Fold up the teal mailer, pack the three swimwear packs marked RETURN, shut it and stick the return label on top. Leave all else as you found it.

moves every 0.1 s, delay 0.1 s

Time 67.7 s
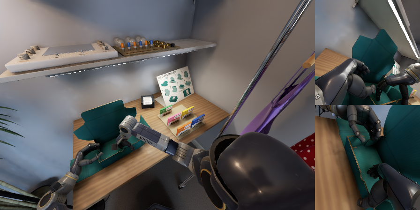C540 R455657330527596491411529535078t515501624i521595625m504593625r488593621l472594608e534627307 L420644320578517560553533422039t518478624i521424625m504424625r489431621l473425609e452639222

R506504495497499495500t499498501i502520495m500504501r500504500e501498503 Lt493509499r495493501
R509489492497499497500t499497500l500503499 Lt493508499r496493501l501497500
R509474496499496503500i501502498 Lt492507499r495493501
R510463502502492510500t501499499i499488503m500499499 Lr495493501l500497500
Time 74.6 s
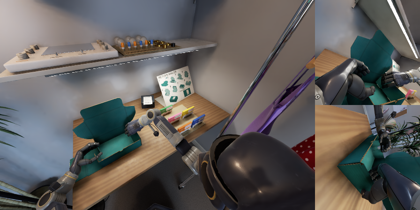C540 R461654357471585544417501444029t515526623i521572625m504568625r488566621l472568609e546630301 L420643320578516560553534422041t516480624i521424625m504424625r487423621l472422609e452639221

R502503503506500503500t500503500m500498500l500498500 Lt482514498
R502503504505500503500t500505500i500496500m500498500r500498500 Lr499501500
R501502503503500502500t500505499i500494499m500496499r499498500l500498500 Lt483513497
Rt500506499i499493499r499497500l500498500
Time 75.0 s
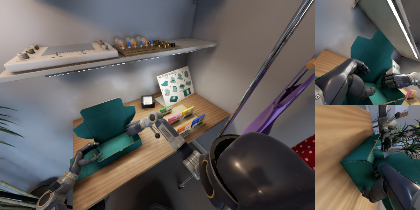C540 R461655359466579551418502443023t515530623i521570625m504566625r488564621l472566609e547632297 L420643320578516560553534422043t515482625i521424625m504424625r487424621l472422609e452639221

Rt501506499i499492499m500495499r500497500l500497500
R500500500500500500500t501507498m500495499 L500500500t483513497
Rt501508498i500491498m500494499 Lt483514497r500501500
Rt501510497i500490498m500494499r500498500l500498500
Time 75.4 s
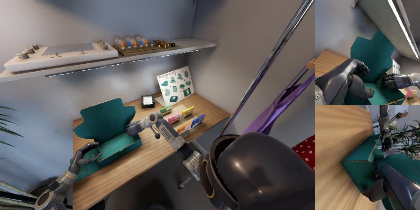C540 R461655359466579551418501443020t515532623i521569625m504565625r488561621l472563609e547632296 L420642320578517560553533422045t511484624i521424625m504424625r487424622l472422609e452639221

Rt501511497 Lt491507498r501500500
Rt501513496i499490498m500494498 Lt492505499
Rt501514495i499489497m501493497r500499500l500499500 Lt498507499i500501500m500501500
Rt502516495i499488497r500498500 Lt505490500i500507499m500504499
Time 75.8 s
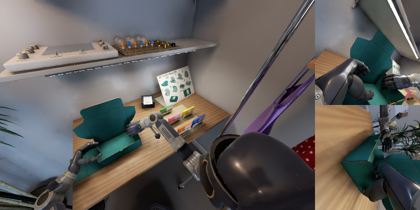C540 R461655358466579551418502443018t515533623i521567626m504563626r488560622l472561609e548632295 L420641320578517560553533422049t509488624i521424625m504424625r487424621l472422609e452639221

Rt502516495m500492498 Lt506476496i500513497m500507498
R501500501t502517494i500488496r500497499 L502508498t505471494i500514497m500507498
R503501501501501501500t502519493i500487496m500492497r500497499l501499500 L503513496t503481496i500506499m500503500
R504502502503501502500t503520493m501491497 L504515496501500500500t500515503i500488502m500494501
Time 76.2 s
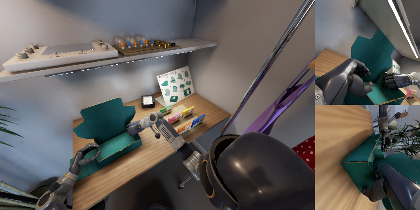C540 R461655359466579551418502443016t515533623i521566625m503562626r487559622l472560609e548632295 L420643319578516560553534422014t516463620i521438623m504431623r489423622l472422609e453639220

R503502502504501503500t503521492i499487496r501497499 L503513497t498524506m500493502
R500500500500500500500t504521492i499486496m501490496r501496498 L500500500500500500500t495529505
Rt504521492i499485496 Lt492525502r498503500
Rt504523491m500489496l500499500 Lt491519500r498503500
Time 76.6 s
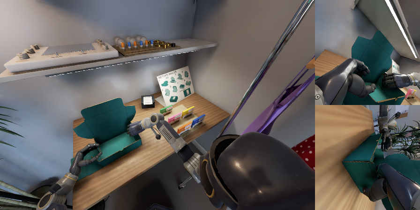C540 R462655359465577553418502443014t515534623i521565625m504562626r488558621l473560609e548633294 L420643319578516561553536423040t520480625i521425625m504425625r488423622l472422609e453639221

Rt504524490i499485495r500497499 Lt491514499
hold
Lt491507498
Lt490505498
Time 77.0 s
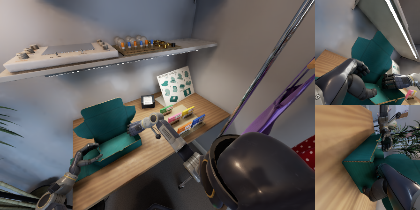C540 R462655359465577553418502443014t514534623i521564625m504562626r487558621l473559609e548633294 L420643319578516561553535423048t518488625i521425625m504425626r487424622l472422609e453639221

Lt490504498
R500500500501500501500 L504508499500500500500t490503499
R501501501503501503500 L505514498499500499500t489503499
R501502502505501504500 L506516497t489502499
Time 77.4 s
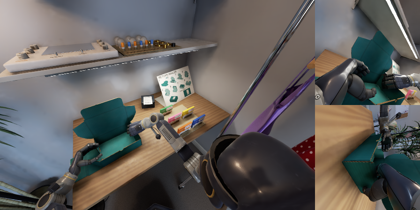C540 R462655359465577553418502443014t514535623i521564625m504562626r487558621l473559609e548633294 L420643319578516560553535423047t518486624i521425625m504425626r487425622l472422609e452639221

R501502502505501504500 Lt488504499
R500501503504501503500t506523490m501489494r501496499 L505515499t486506499r499501500
hold
Lt484509499
